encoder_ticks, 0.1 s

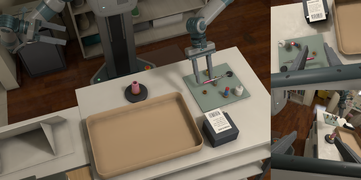R joints 7 54 37 132 -49 92 -41, 347 -300 1155, 13 89 -44, 97 -4 22, 128. L joints 100 50 -101 107 -111 72 66, 710 296 1021, 49 4 -87, 7 -100 -1, 52. Torso joints 709. Base. Camera 1557 -156 2189, -60 9 -80, 24 97 -8
2125,2666,2469,3554,1489,3094,1579,128,3191,2616,900,3265,783,2867,2795,52,709,0,0,2048

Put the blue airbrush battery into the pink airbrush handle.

2126,2667,2468,3554,1489,3094,1579,128,3192,2633,885,3155,839,2859,2720,52,709,0,0,2048
